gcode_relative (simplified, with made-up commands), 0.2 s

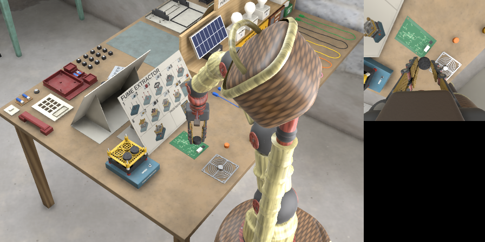R 535 -279 924, -1 -1 -100, -78 -62 1, 36. Base. Camera -253 782 2323, 45 -55 -70, -77 -63 0

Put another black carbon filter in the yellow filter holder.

G91 G1 X32.9 Y30.5 Z13.6 A0.0 B0.0 C0.8 S24.8
